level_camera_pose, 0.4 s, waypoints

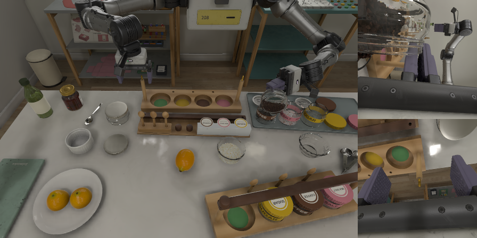R -158 453 616, 0 100 0, -100 0 1, 94. L 343 493 610, -92 15 -36, -22 -96 17, 5. Base. Camera 646, 0 74 68, 100 1 0
R460613404500600500400500501094 L586623402408515464478404517005 B500500500

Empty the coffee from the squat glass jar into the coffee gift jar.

L586624404407512464479405522000
